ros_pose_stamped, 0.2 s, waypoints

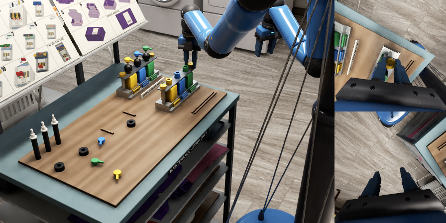R 300 -337 165, 14 -8 -99, 48 88 -1, 53. L 537 -133 127, 0 0 -100, -93 -38 0, 24. Base. Camera -419 1220 941, 53 -66 -54, -79 -61 -3
right_pose: {position: {x: 0.3004, y: -0.3368, z: 0.1651}, orientation: {x: 0.248, y: 0.966, z: -0.022, w: 0.076}}
right_gripper: {position: 0.0530}
left_pose: {position: {x: 0.5374, y: -0.1330, z: 0.1271}, orientation: {x: -0.830, y: 0.558, z: 0.001, w: 0.000}}
left_gripper: {position: 0.0242}
base: {forward: 0.0000, left: 0.0000, turn_left: 0.000}

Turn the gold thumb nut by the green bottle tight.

right_pose: {position: {x: 0.3004, y: -0.3366, z: 0.1652}, orientation: {x: 0.248, y: 0.966, z: -0.022, w: 0.076}}
left_pose: {position: {x: 0.5375, y: -0.1331, z: 0.1278}, orientation: {x: -0.698, y: 0.716, z: 0.001, w: 0.000}}
left_gripper: {position: 0.0142}
base: {forward: 0.0001, left: -0.0001, turn_left: 0.000}
